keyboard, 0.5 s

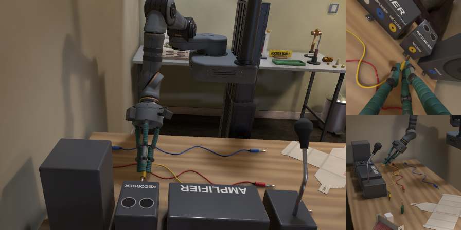R -65 520 715, -2 72 -69, -2 -69 -72, 16. Base. Camera 588, 2 43 90, 100 -5 0

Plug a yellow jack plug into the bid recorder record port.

> d1 f8 s10 q1 x16
